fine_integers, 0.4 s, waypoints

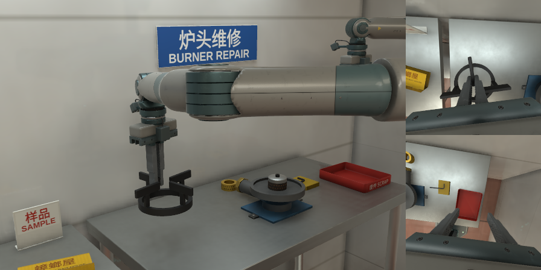R 586 -277 289, 0 0 -100, 0 -100 0, 84. L 645 531 156, 0 -1 -100, 19 -98 1, 9. Base. Camera -298 1096 559, 77 -59 -24, -61 -79 -2
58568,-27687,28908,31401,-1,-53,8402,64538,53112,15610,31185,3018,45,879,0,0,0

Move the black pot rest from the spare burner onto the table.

58547,-27720,28924,31406,0,-52,8402,64680,54417,7282,31181,3511,-87,0,-9,8,3
